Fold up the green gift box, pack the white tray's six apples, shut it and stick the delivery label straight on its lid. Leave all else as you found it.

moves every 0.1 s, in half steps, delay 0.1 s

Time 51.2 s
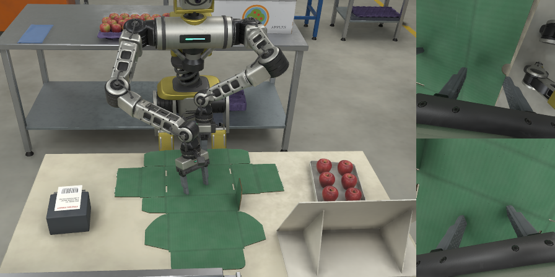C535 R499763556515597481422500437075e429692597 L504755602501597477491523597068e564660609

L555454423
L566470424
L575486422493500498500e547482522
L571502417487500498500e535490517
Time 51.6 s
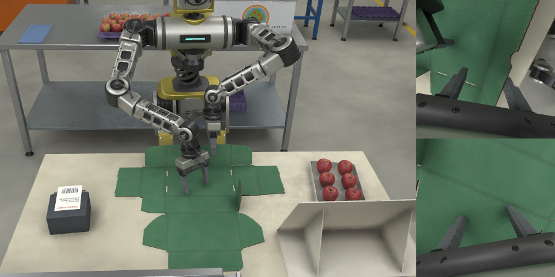C535 R499763556515597481422500438075e429692597 L518746586501597477491523597066e576654613

L550528415483500496500e521530505
L533552417483498496500e507558496
L519564440489498497500e492558491
L510560464
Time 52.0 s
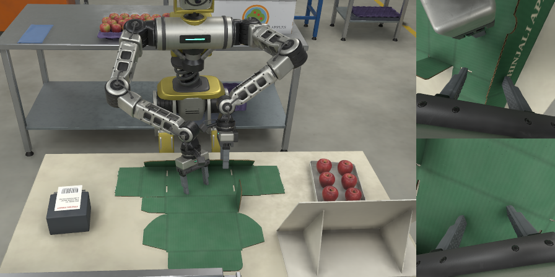C535 R499763556515597481422500438075e429692597 L524752572501595469491531595067e578661613

L511554474494500497500
R500506494501500501500 L500502497500500500500
L500504494500500500500
hold
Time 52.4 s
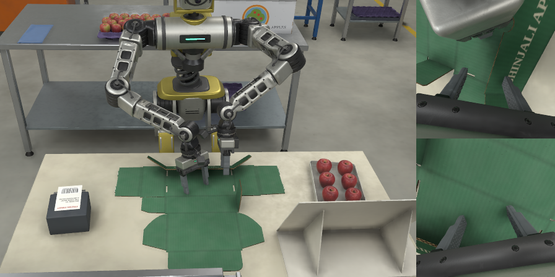C535 R499763555515597481421500438076e428692597 L524753571501596471491529595065e578662613

hold
hold
hold
L502510496
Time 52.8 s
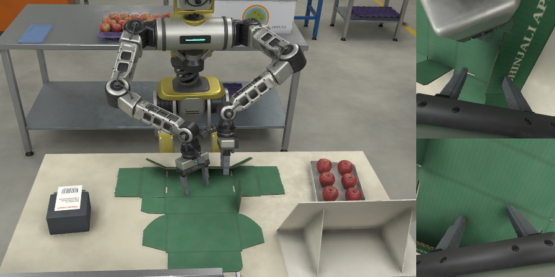C535 R499763555515597481422500438076e429692597 L524753571501595470491530595066e578662613

R499506501500500500500
R496502501500502500500
R490498504501508501500
R476494506503516503500
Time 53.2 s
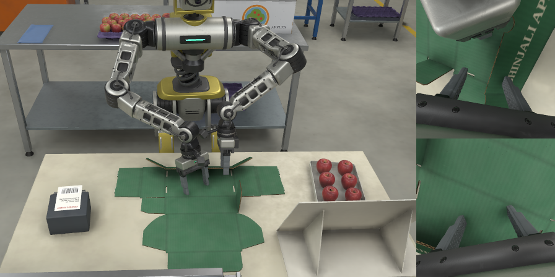C535 R499763555515597481421500439076e428692597 L524753571501595470491530595065e578662613

R461494508504526502500
R459500508504530502500
R464508508504528502500
R476516506501518501500 L502514490496500498500
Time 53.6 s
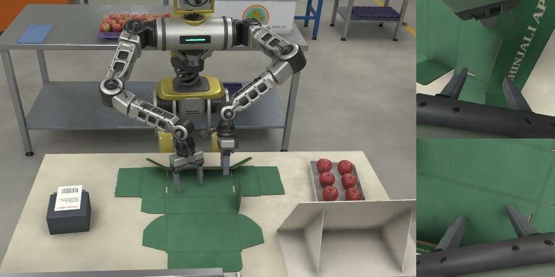C535 R491762557510598481411500455076e422692598 L524753571501595470491530595065e578662613

R489526502501508501500 L498520477492504497500
R494530503 L498532474490504495500
R494538505 L499544472492502497500
R494540508 L500550473
